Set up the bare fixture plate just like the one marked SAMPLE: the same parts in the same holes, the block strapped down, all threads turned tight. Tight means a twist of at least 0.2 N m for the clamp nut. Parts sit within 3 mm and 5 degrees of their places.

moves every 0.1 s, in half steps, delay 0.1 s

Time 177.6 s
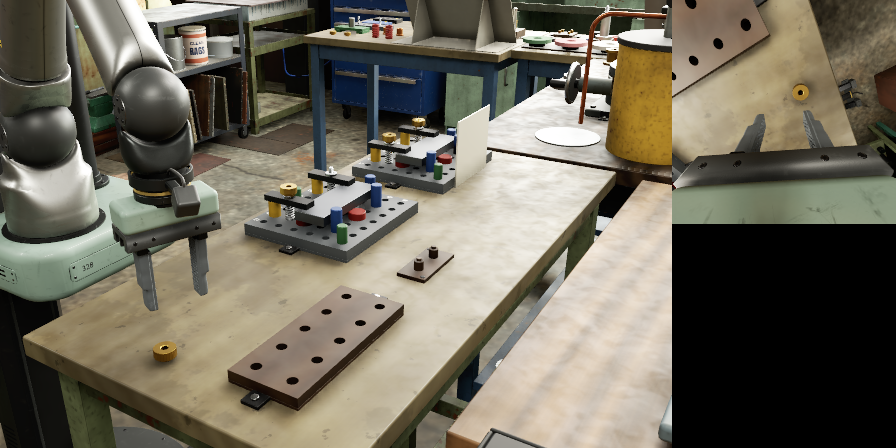C523 R449601438500600500420501440051e406489500

R491532470500476500500
R496522490
R500508498498498500500
hold
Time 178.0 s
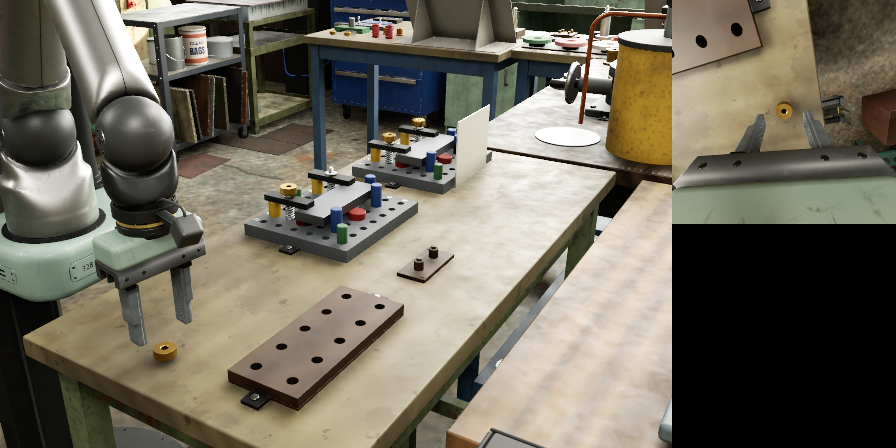C523 R447606432500600500431500428051e407493492

R500500500
R500502500
R500518500
R500534500
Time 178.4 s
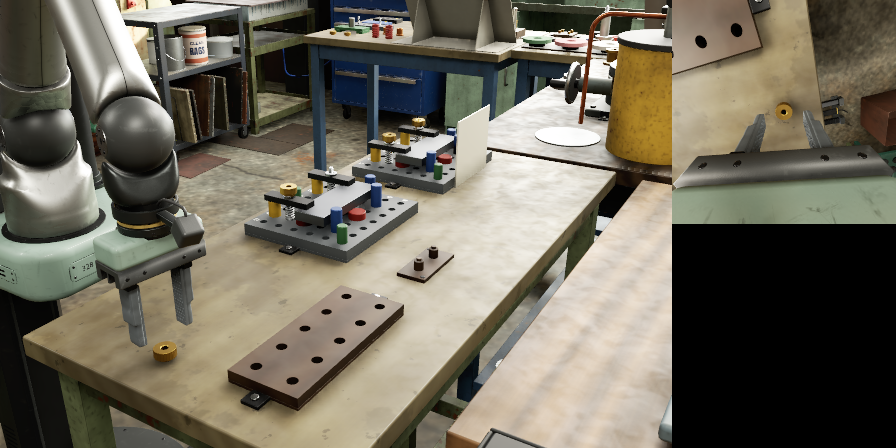C523 R447607432500600500431500428051e407493492

R500536500
R500530500
R502516500
R500506500
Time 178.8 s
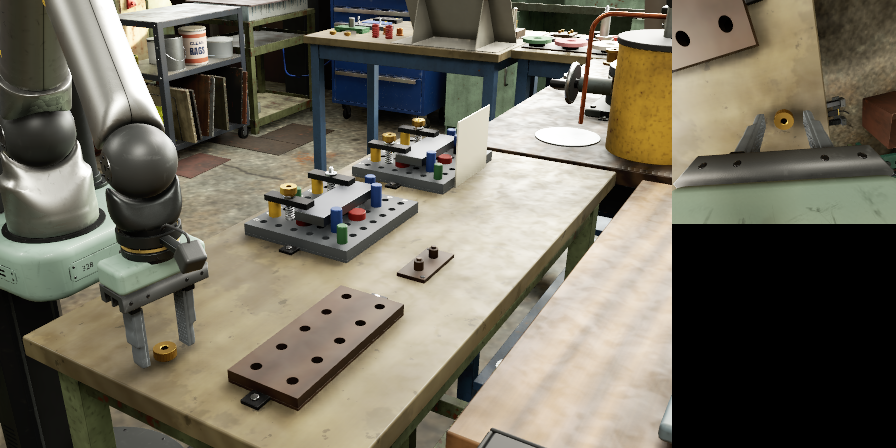C523 R447614432500600500431500428051e409495489

hold
R500500500500500500460
R500500500500500500460
R500500500500500500460
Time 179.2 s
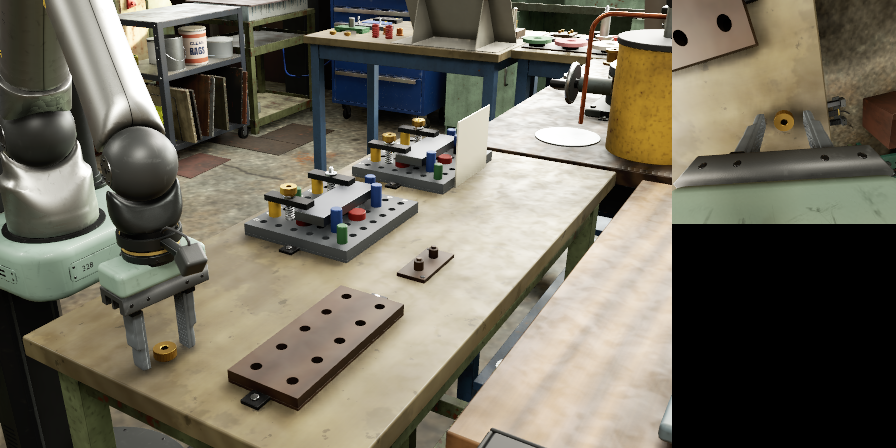C523 R447614432500600500431500428037e410495489

R500500500500500500474
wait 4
R502476504500498500500
R504452512500494500500
R516448543500476500500
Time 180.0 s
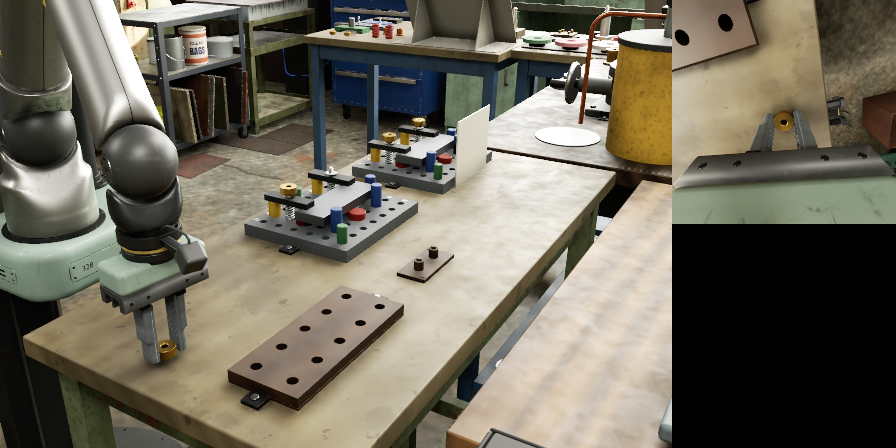C523 R448612432500600500431500427026e409494490

R531456573500456500500
R537466591500446502500
R538476599502444502500
R540482601502442500500
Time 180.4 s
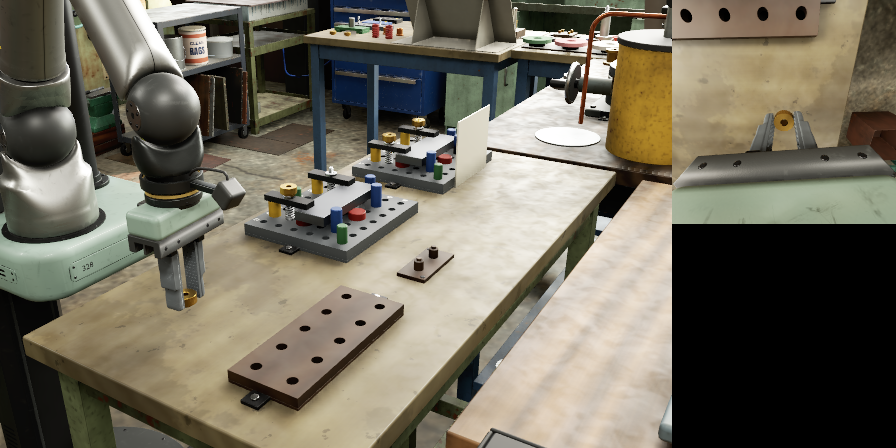C523 R453602446500600499455499411026e405488500

R540482599500442500500
R540482599500442500500
R540482599502442500500
R540480599502442500500
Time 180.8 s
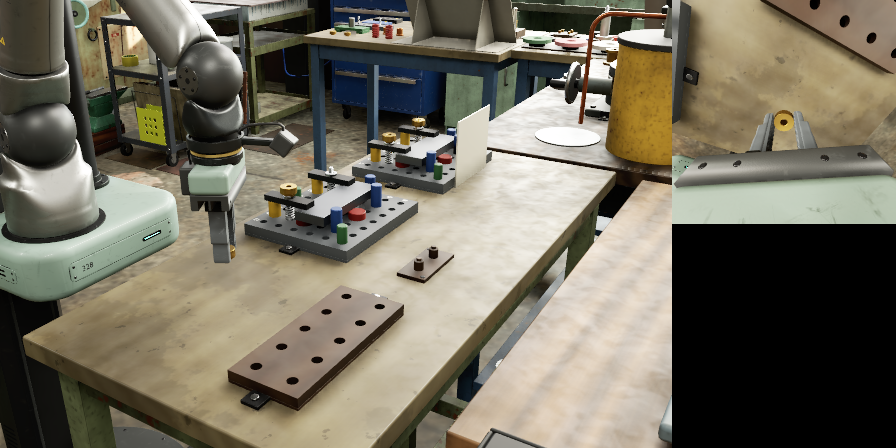C523 R463598468500600499498499400026e403485510

R540482599500442500500
R540482599500442500500
R540480599500442500500
R540480599502444500500
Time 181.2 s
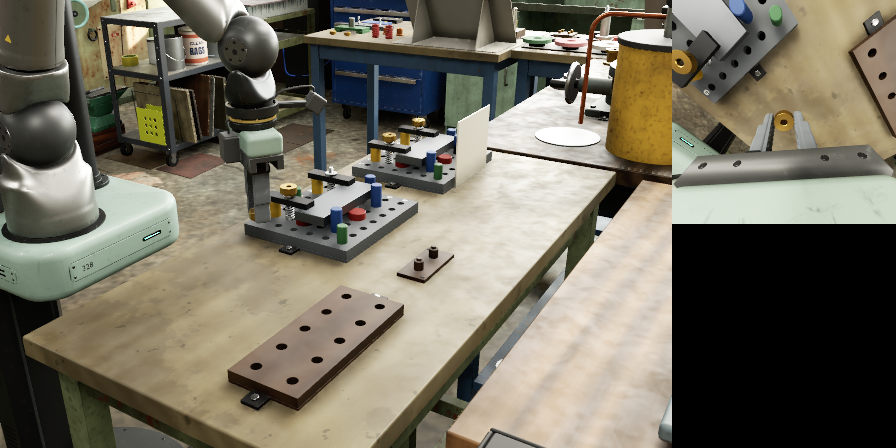C523 R472594490500600499542500409026e403483516

R542482601502442500500
R540482599500442500500
R540482599500442500500
R540482599500442500500
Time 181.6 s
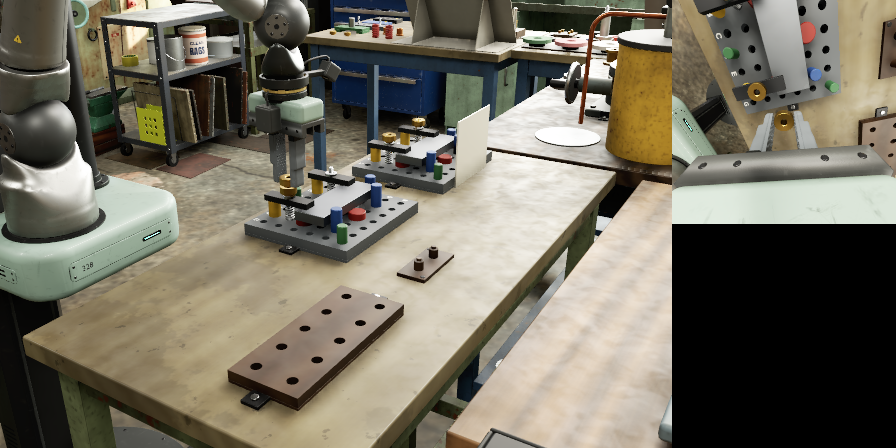C523 R481590512500600499577500436026e405483520

R539482597500442500500
R540480599502444500500
R537486595502446500500
R531508577500454500500
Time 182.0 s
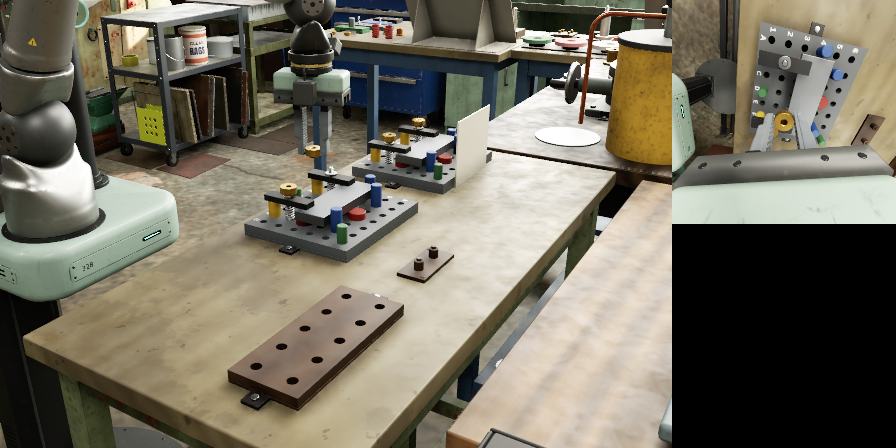C523 R491585534500600500597500476026e411485521

R522532555500468500500
R513546530502484498500
R504546510
R500528500500500500500
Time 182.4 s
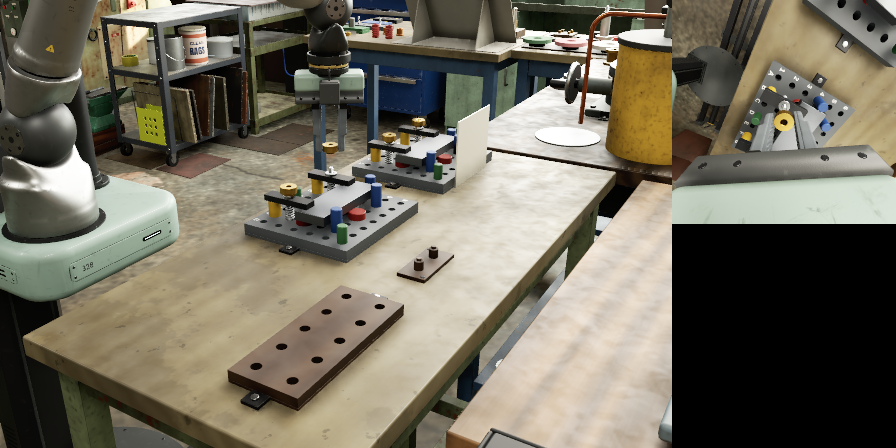C523 R496591546500600500600500502026e421489521

hold
hold
hold
hold
R500504498
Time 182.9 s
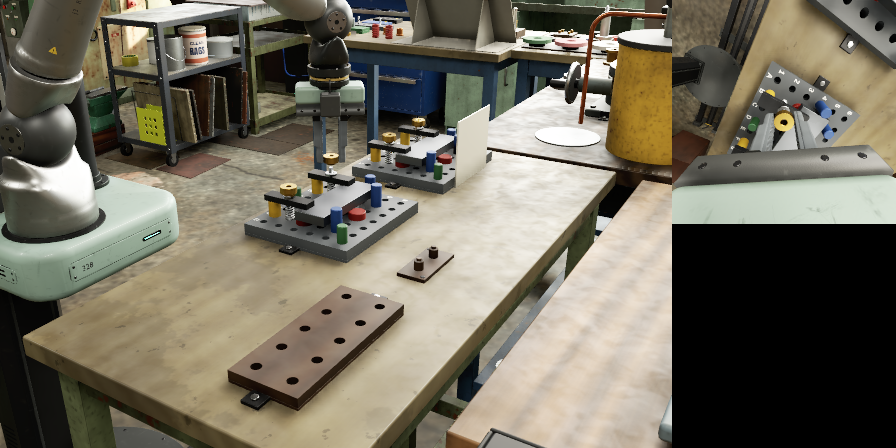C523 R496595546500600500600500502026e423490521

R500508498
R500508500
R500508500
R500510500
